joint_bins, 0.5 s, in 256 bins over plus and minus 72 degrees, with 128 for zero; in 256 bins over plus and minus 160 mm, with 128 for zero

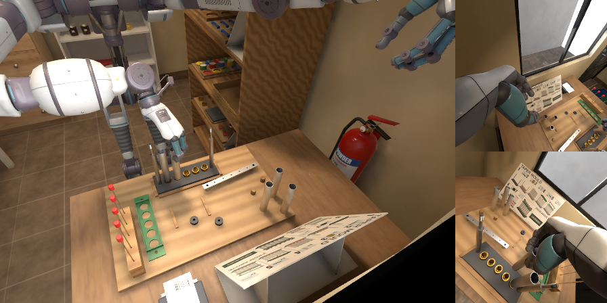R joints 87 28 -97 122 38 -80 85, 546 83 215, 1 0 -100, 97 26 1, 15, tips 21 41 152, 33 74 154, 9 79 154. L joints 101 37 -19 27 59 -106 -12, 809 542 596, -26 -47 -85, -96 21 18, 42, tips 22 -27 153, 30 -89 155, 6 -89 154. Torso joints 561. Base. Camera 1145 -17 807, -63 32 -71, 41 91 4

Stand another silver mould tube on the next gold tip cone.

124 127 124 134 119 124 135 1 128 128 128 128 128 128 128 128 128 128 128 128 127 128 128 128 91 128 128 128 128 128 128 128 128 128 128 128 128 128
